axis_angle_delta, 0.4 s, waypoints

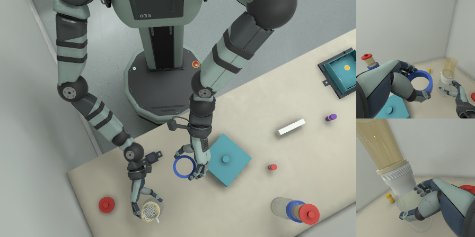R 691 -73 861, 68 65 -35, 69 -72 -1, 63, tips 13 2 105, 18 77 106, 3 78 105, -11 77 102. L 566 43 1060, 35 -55 -76, -85 -53 0, 60, tips 13 -6 105, 18 -78 106, 3 -78 105, -11 -74 102. Base. Camera 608 16 1906, -21 2 -98, 8 100 1

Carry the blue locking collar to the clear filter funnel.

right position: 0.0 0.0 0.0; gripper: 4.9; thumb: 0.1 2.7 -0.2; index: -0.1 -1.5 0.0; middle: 0.0 -0.7 0.0; ring: 0.0 -0.5 0.0
left position: 1.0 -7.5 0.4; rotation: 0.02 0.02 -1.00 9.5; gripper: 4.4; thumb: 0.1 -2.9 -0.5; index: -0.1 1.4 0.0; middle: 0.1 1.2 -0.1; ring: 0.0 0.4 0.0
base: 0.0 0.0 0.0
